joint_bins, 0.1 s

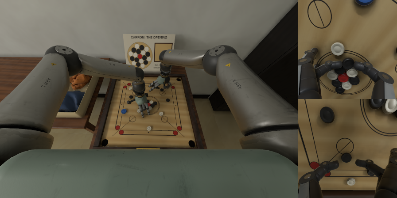R joints 90 5 -127 54 -59 21 50, 649 -109 27, 0 1 -100, -8 100 1, 37, tips 0 -29 129, 23 102 130, 0 26 131, -23 103 129. L joints 89 13 -120 90 -59 3 11, 489 54 7, -6 -2 -100, 91 41 -6, 25, tips 0 24 129, 23 -79 144, 0 -19 129, -23 -79 144. Torso joints 715. Base. Head 0 57. Camera 126 0 678, 54 0 -84, 0 -100 0

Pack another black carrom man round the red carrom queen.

128 128 128 128 128 128 128 76 128 128 128 128 128 128 128 128 128 128 128 128 128 128 128 129 128 128 128 54 128 129 128 128 128 128 128 128 128 128 128 128 128 128 128 128 128 128
